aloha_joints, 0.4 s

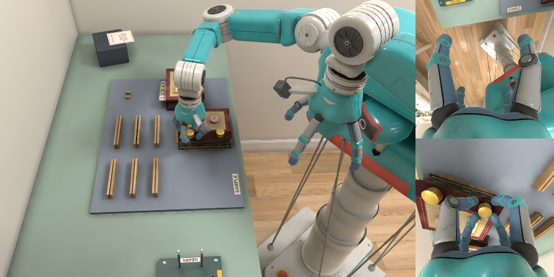R joints 13 71 -15 121 73 -96 101, 339 -417 72, -1 0 -100, 45 -89 -1, 33, tips 0 -24 122, 24 0 122, 0 23 122, -24 0 122. L joints 118 25 -65 83 -63 102 -1, 352 -36 396, 0 0 -100, 0 -100 0, 126, tips 0 73 123, 73 0 123, 0 -73 123, -73 0 123. Torso joints 444. Base. Camera 797 151 883, -45 -48 -75, -76 65 3
[2.055, 0.434, -1.126, 1.443, -1.108, 1.784, -0.025, 1.00, 0.000, 0.073, 0.123, 0.073, 0.000, 0.123, 0.000, -0.073, 0.123, -0.073, 0.000, 0.123, 0.221, 1.245, -0.258, 2.113, 1.275, -1.682, 1.767, 0.26, 0.000, -0.024, 0.122, 0.024, 0.000, 0.122, 0.000, 0.023, 0.122, -0.024, 0.000, 0.122, 0.444, 0.000, 0.000, 0.000]

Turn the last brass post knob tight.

[2.055, 0.434, -1.126, 1.443, -1.108, 1.784, -0.025, 1.00, 0.000, 0.073, 0.123, 0.073, 0.000, 0.123, 0.000, -0.073, 0.123, -0.073, 0.000, 0.123, 0.222, 1.250, -0.261, 2.111, 1.279, -1.679, 1.727, 0.25, 0.000, -0.023, 0.122, 0.022, 0.000, 0.122, 0.000, 0.022, 0.122, -0.023, 0.000, 0.122, 0.444, 0.000, 0.000, 0.000]
